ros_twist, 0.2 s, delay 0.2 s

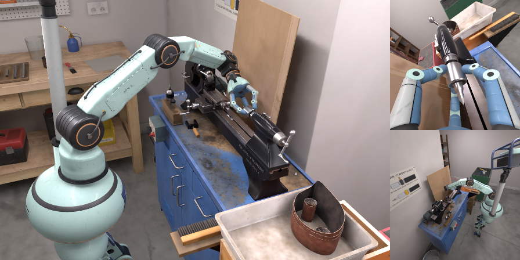R 607 -11 1105, -1 -89 -46, -50 40 -77, 35, tips 0 -25 145, 20 11 146, -24 14 146. Base. Camera -34 -1054 1755, 32 79 -52, 93 -37 0

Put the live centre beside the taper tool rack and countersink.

twist: {linear: {x: 0.003, y: 0.092, z: -0.001}, angular: {x: 0.00, y: 0.00, z: 0.00}}
gripper: {position: 0.020}
thumb: {thumb_x: 0.000, thumb_y: 0.000, thumb_z: 0.000}
index: {index_x: 0.000, index_y: 0.000, index_z: 0.000}
middle: {middle_x: 0.000, middle_y: 0.000, middle_z: 0.000}
cmd_vel: {linear: {x: 0.000, y: 0.000}, angular: {z: 0.00}}
